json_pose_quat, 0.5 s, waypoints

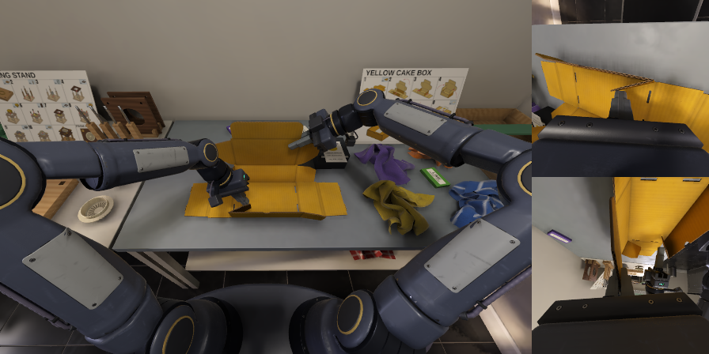R 514 -84 192, 12 78 -61, -98 -1 -19, 2. L 391 65 64, 0 -41 -91, 0 91 -41, 0. Base. Head 0 50. Camera 49 -1 592, 64 0 -77, 0 -100 0
{"right": {"position": [0.514, -0.084, 0.192], "rotation": [0.367, -0.665, 0.602, 0.245], "gripper": 0.002}, "left": {"position": [0.391, 0.065, 0.064], "rotation": [0.001, 0.000, 0.978, -0.211], "gripper": 0.000}, "base": [0.000, 0.000, 0.000], "head": [-0.002, 0.873]}

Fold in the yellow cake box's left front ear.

{"right": {"position": [0.514, -0.084, 0.191], "rotation": [0.368, -0.665, 0.602, 0.245], "gripper": 0.000}, "left": {"position": [0.388, 0.064, 0.063], "rotation": [0.001, 0.000, 0.979, -0.206]}}
